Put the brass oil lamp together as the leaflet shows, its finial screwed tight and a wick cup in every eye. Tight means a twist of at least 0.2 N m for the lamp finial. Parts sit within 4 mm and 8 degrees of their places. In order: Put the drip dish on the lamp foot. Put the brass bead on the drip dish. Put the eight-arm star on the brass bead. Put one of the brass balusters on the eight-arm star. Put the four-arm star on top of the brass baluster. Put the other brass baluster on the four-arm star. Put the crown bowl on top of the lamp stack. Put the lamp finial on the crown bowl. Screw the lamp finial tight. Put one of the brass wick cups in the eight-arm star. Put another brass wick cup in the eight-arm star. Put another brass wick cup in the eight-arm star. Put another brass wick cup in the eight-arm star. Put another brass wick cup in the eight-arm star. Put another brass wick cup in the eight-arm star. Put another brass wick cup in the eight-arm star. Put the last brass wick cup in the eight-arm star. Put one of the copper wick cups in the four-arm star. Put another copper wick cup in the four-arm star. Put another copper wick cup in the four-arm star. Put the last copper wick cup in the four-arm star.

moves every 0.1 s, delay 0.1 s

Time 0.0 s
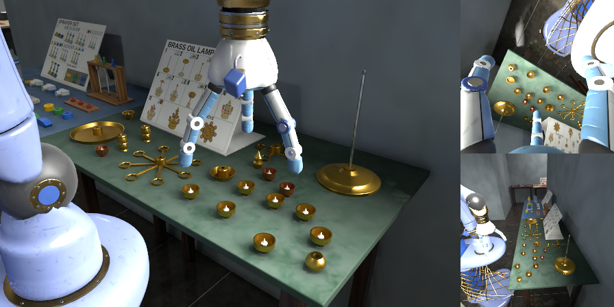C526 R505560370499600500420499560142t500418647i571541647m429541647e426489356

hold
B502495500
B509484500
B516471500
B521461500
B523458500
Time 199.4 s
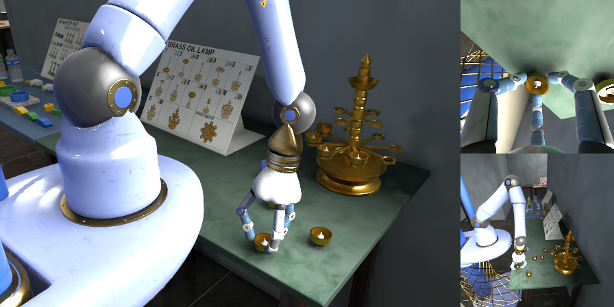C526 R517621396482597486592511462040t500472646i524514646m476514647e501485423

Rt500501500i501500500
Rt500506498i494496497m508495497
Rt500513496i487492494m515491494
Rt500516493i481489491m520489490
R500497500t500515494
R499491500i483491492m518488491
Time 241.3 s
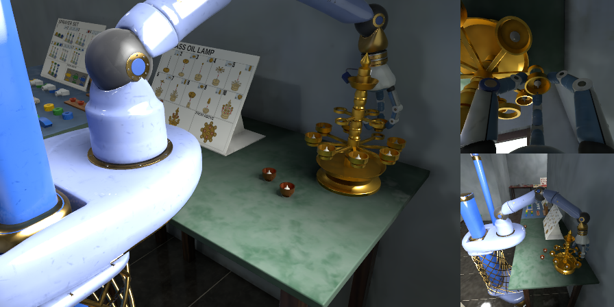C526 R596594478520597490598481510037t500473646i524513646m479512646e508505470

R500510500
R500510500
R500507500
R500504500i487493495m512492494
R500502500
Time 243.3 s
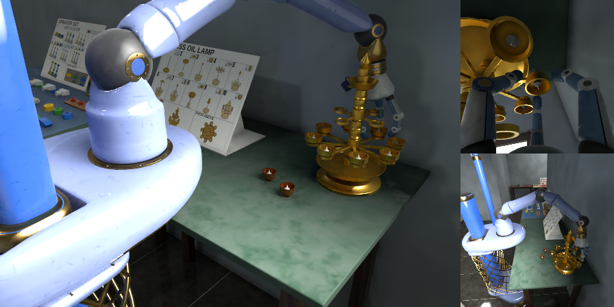C526 R597599477520597490598481510055t500465646i530518646m469518646e509507471

R498489502
R496481507500499500500
R494473512500496500500
R487466519501488500500
R479462523501480500500
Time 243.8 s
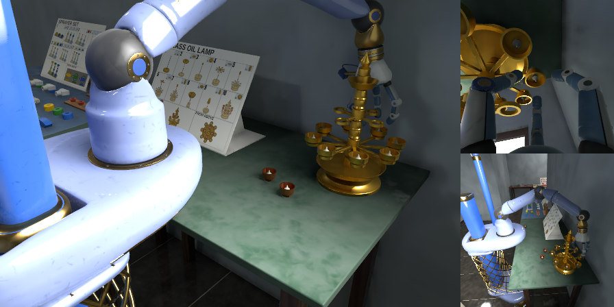C526 R594590482521597492597480515056t500464646i531518646m469518647e506504471

R468462519501473500500
R458466511502468501500
R451473499502466501500
R448480488501466501500
R447488478501466502500
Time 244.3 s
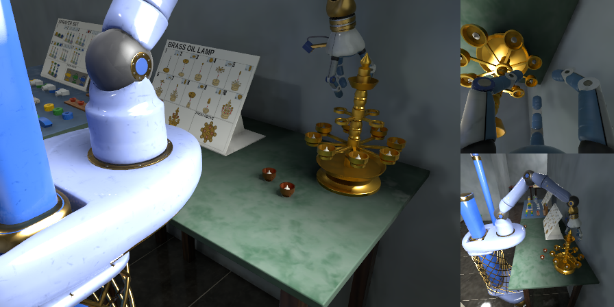C526 R574573487522597507575478562056t500464646i531518646m469518647e491481463

R449494472501467503500
R453500465500468503500
R456506462500469503500
R461513458500469503500
R466519456500469503500
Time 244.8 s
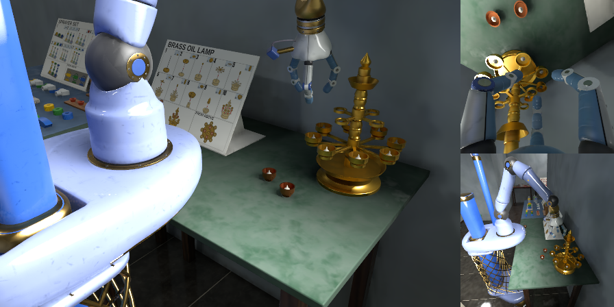C526 R547572471511597519527478594056t500464646i531518646m469518647e479463440

R473526455500469503500e507499486
R479533457499470503500
R486541463499473503500
R493547470499477503500
R497547479499483502500
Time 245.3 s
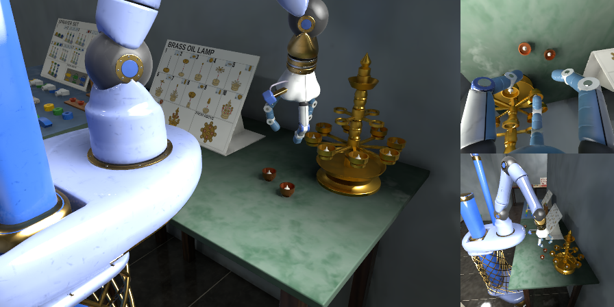C526 R535589450496597522476478594056t500464646i531518646m469518647e485463432

R499543488500488501500
R500535495500493500500
R500528498
R500519500
R500511500
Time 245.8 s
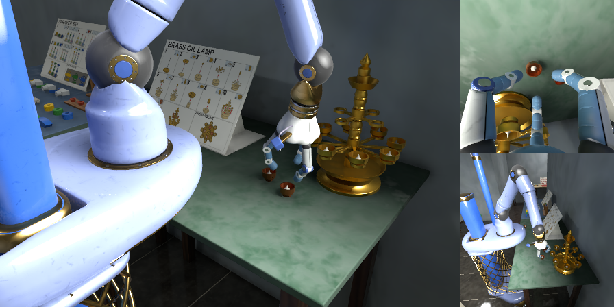C526 R534609445491597521462477590056t500464646i531518646m469518647e503474433

R500504500
hold
R500500500500499500500
R500500500
hold
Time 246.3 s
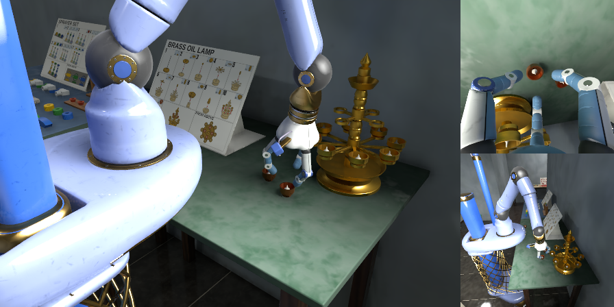C526 R535611445491597521461477589056t500464646i531518646m469518647e506476433

R500500500t500502500i498499500m503499500
R500503501i497498500m504498499
R500507501t500508498i490495497m510494497
R500513501t500501500i499500500m502499500
R500518501i501501501m499501501
R500518502e513512501
